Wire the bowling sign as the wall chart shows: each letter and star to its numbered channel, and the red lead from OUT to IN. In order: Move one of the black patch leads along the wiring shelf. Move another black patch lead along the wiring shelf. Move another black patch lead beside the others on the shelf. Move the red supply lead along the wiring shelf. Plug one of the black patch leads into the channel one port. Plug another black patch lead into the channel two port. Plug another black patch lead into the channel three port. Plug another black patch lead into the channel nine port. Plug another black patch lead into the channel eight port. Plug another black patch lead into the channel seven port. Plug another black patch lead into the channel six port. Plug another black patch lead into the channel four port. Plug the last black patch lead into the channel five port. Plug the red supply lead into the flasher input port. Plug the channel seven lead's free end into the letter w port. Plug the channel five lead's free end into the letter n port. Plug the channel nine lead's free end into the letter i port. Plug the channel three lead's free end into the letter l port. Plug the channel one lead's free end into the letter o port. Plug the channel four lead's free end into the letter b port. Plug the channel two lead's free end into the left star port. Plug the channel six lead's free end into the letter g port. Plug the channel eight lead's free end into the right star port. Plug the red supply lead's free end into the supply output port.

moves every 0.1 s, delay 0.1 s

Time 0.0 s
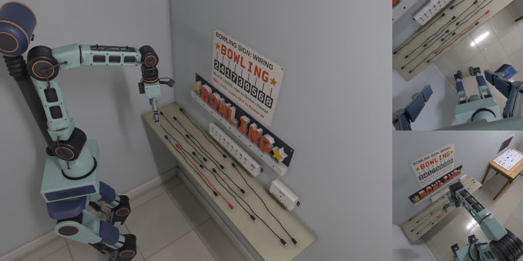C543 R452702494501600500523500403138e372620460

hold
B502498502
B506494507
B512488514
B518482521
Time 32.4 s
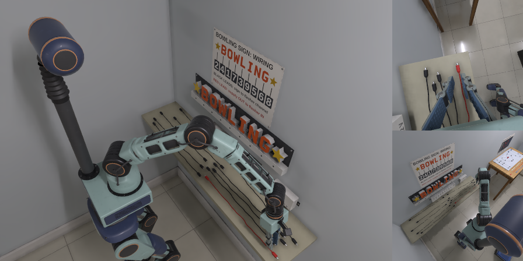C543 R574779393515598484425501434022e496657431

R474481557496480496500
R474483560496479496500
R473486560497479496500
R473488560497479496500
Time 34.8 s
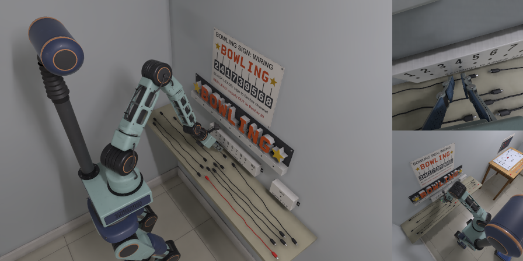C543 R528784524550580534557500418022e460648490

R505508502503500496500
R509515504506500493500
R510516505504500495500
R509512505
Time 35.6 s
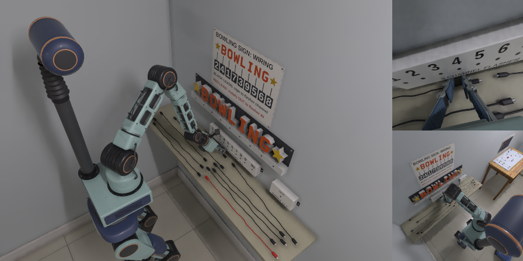C543 R533791527555574538557501418022e464657497

R495499497494500508500
R493500496493500511500
R493500496492500512500
R493500495492500512500
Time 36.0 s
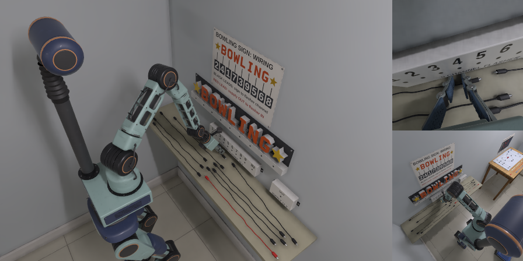C543 R530791526546583532557501418022e466653491

R493500495493500511500
R494499495494500510500
R491496494494499509500
R487493492494499509500
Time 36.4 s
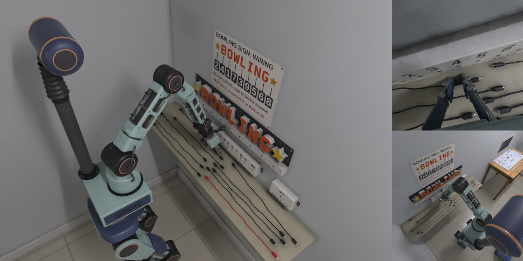C543 R528791523532592522556501417022e472650482

R490489494494500510500
R497487498493500510500
R500487500494500509500
R499489500495500508500
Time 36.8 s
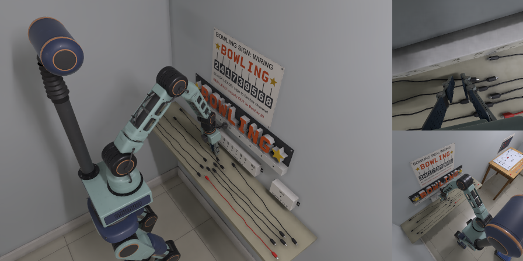C543 R524786521519597513557500418022e476648474

R499493499
hold
hold
hold
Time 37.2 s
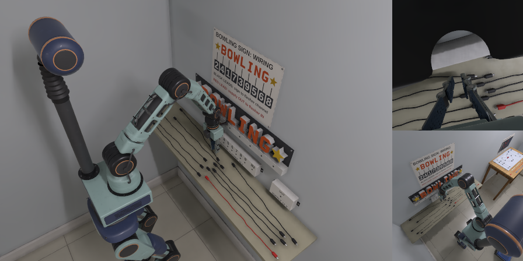C543 R524783521512599509557501418022e477648472

R501496499500504500500
R501491498500510499500
R500490498501516497500
R500492498501521496500
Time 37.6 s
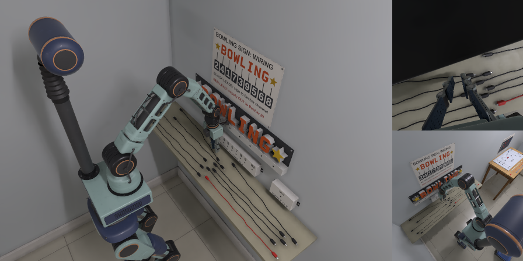C543 R524781520513599508548500412022e476647472

R500493497501526496500
R501492496501529496500
R501491495501530495500
R500493494500529495500
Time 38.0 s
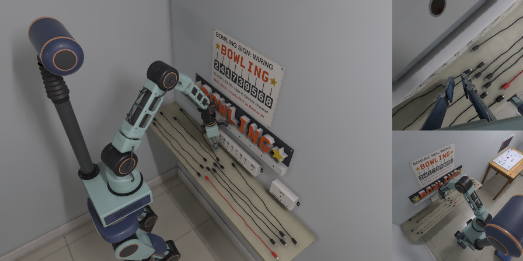C543 R524777519522598503509501400022e466644478

R500499494499529495500
R501505493498530495500
R501508495497530495500e486515527
R501508497497529495500
